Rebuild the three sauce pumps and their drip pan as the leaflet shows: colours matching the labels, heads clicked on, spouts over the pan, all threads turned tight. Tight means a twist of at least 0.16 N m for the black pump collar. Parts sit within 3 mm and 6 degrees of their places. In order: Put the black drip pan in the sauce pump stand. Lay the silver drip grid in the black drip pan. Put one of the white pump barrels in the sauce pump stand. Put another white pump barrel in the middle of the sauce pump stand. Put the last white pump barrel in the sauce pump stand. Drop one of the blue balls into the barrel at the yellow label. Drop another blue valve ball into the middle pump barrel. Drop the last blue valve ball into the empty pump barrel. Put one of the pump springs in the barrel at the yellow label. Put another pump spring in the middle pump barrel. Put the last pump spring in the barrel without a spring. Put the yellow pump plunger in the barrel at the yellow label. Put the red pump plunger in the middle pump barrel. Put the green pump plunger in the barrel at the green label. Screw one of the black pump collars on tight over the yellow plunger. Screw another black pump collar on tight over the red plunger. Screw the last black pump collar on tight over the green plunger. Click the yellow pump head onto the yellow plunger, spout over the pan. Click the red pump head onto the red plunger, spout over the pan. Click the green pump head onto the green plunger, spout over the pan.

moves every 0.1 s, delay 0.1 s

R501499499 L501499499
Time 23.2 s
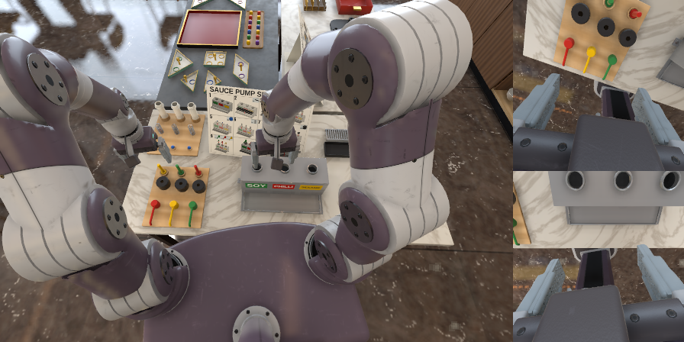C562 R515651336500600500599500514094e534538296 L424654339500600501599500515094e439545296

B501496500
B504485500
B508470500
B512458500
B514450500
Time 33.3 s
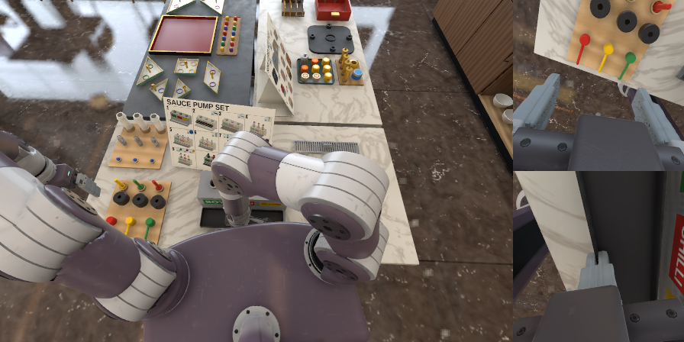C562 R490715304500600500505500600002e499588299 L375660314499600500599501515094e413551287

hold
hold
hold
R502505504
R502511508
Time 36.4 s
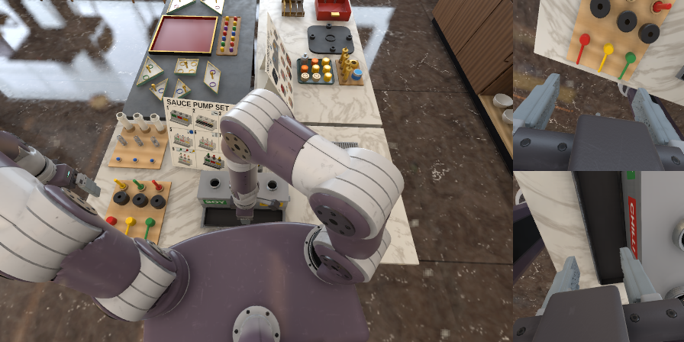C562 R498697315499600500504500600053e508569309 L375660314499600500599501515094e413551287

R536490531
R539495533e526495533
R541500533e526499537 Le498500501
R545502537e530501542 Le500501500
R548503540501501500500
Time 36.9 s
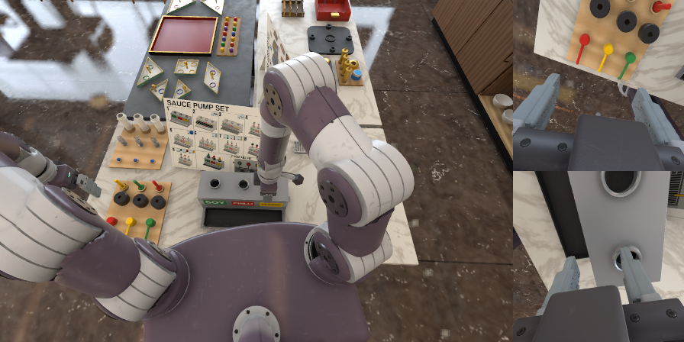C562 R517694334500600499504501600053e525567325 L375661314499600500599501515094e412552287

R547504539501505500500
R545504537501511499500
R545507537501522499500
R545512539501533499500
R545516540501538499500
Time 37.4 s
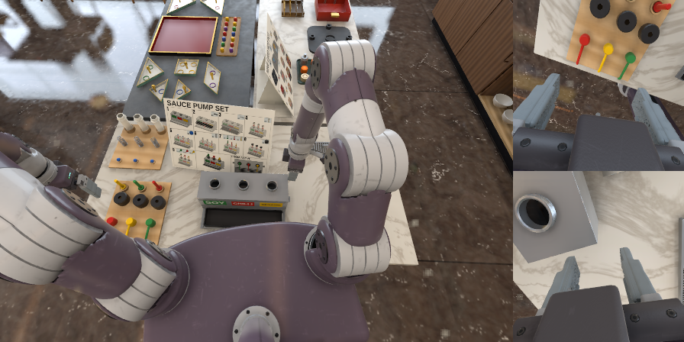C562 R539696353499600499523501597053e541571334 L375661314499600500599501515094e412552287

R545518541500538498500
R546519541500539498500
R547520542501540499500
R547521542501540499500
R546520541501540499500
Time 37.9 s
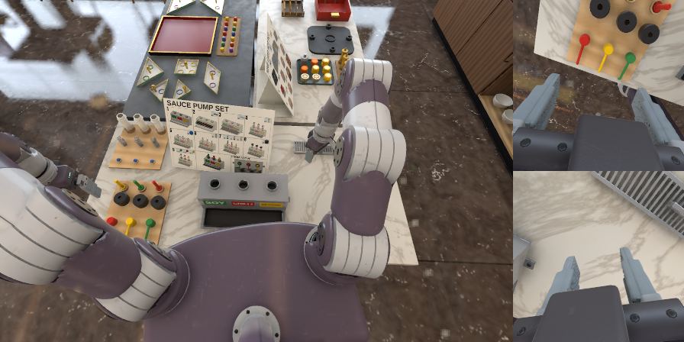C562 R563707376499600499582501557053e558587343 L375661314499600500599501515094e412552287

R542518537501536499500e522540511 Le500501501
R535515532501530499500
R525511522501522499500
R516506513502513498500
R507503506502506499500
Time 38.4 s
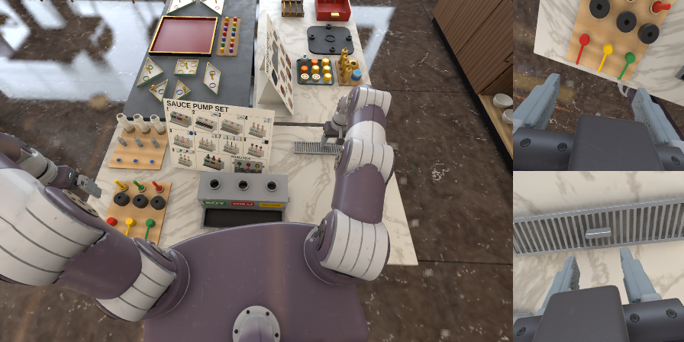C562 R584716395499600499600501497053e569611347 L374662314499600500599501515094e412552286

hold
hold
hold
hold
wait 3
R498503499
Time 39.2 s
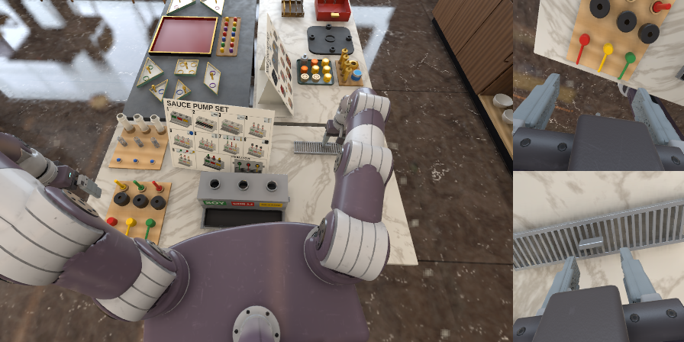C562 R585717396500600501600500494053e570612347 L374662314499600500599501515094e412552287

R497508500
R496515500499499500500
R495519500
R497517500
R499511499
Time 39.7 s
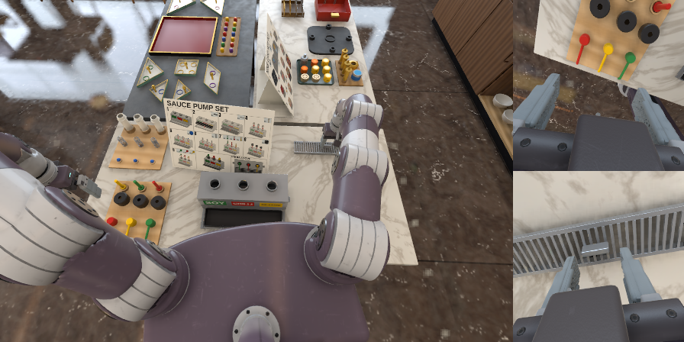C562 R583724397500600499600500495053e568622347 L374662314499600500599501515094e412552287

R500505499
hold
hold
R500499499501500500460
R500499499501500500460
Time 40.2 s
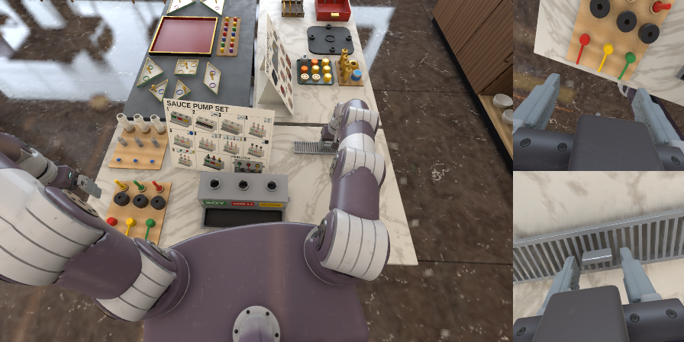C562 R583727397500600500600500495053e568623346 L374662314499600500599501515094e412552287

R500499499500500500464
hold
R500498499
R500492499
R499483498500499500500
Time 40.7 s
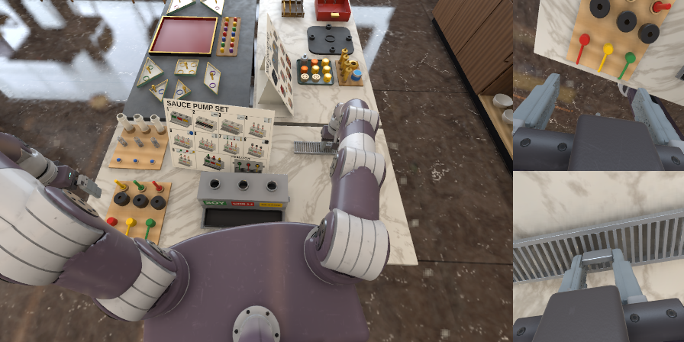C562 R583726397500600500600500495035e568622347 L374662314499600500599501515094e412552287

R494477493500496500500
R488472487500492500500
R479466478500487500500
R470462471499483500500
R465458466499480500500
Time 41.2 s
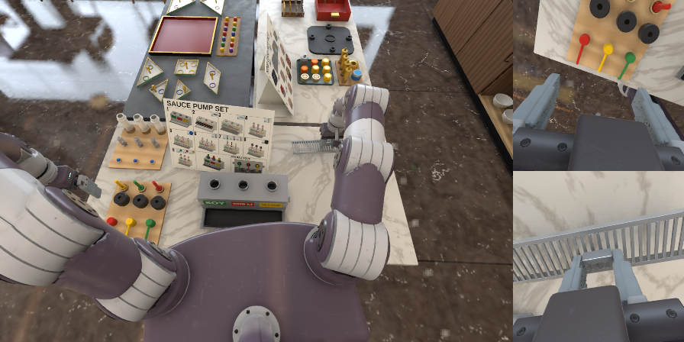C562 R577714391500600501600500507035e566603347 L374662314499600500599501515094e412552286

R464457464499478501500
R462458462499477501500
R460462460499477500500
R458475458499480500500
R455487455498484501500
